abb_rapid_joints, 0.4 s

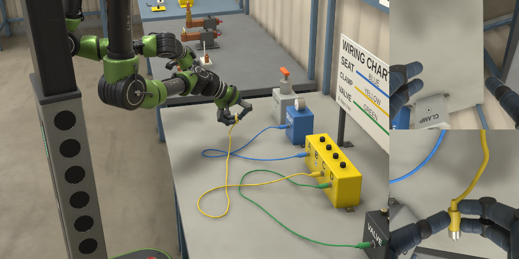R joints -31 -15 96 -55 -45 -89, 464 -74 68, 40 16 -91, -84 45 -29, 7, tips 0 -12 127, 12 12 131, -12 12 130. L joints -22 -23 113 -54 -62 -80, 438 183 132, 47 -5 -88, 53 82 23, 75, tips 0 47 146, 12 -46 147, -12 -45 147. Torso joints 827. Base. Camera -263 -1522 849, 32 83 -45, 92 -39 -5
T_ROB_R: MoveAbsJ [-31.2,-14.6,96.2,-55.0,-45.4,-88.8], vmax, fine, tool0;
T_ROB_R: g_MoveTo 6.8;
T_ROB_R: Set_thumb [0.0,-12.0,127.3];
T_ROB_R: Set_index [11.5,12.0,130.5];
T_ROB_R: Set_middle [-11.5,11.8,130.0];
T_ROB_L: MoveAbsJ [-21.6,-23.1,113.2,-53.5,-61.9,-80.3], vmax, fine, tool0;
T_ROB_L: g_MoveTo 75.3;
T_ROB_L: Set_thumb [0.0,46.9,145.6];
T_ROB_L: Set_index [11.5,-45.6,146.6];
T_ROB_L: Set_middle [-11.5,-45.4,146.7];
Set_torso [827.1];
Set_base [0.0,0.0,0.0];

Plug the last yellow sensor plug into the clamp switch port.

T_ROB_R: MoveAbsJ [-31.2,-14.7,96.3,-55.0,-45.3,-88.7], vmax, fine, tool0;
T_ROB_R: g_MoveTo 0.0;
T_ROB_R: Set_thumb [0.0,-2.3,121.6];
T_ROB_R: Set_index [11.5,2.9,125.6];
T_ROB_R: Set_middle [-11.5,3.2,125.3];
T_ROB_L: MoveAbsJ [-21.7,-23.1,113.3,-53.7,-62.0,-80.2], vmax, fine, tool0;
T_ROB_L: Set_thumb [0.0,47.1,145.8];
T_ROB_L: Set_index [11.5,-45.5,146.7];
T_ROB_L: Set_middle [-11.5,-45.3,146.1];
Set_base [0.5,4.5,4.6];
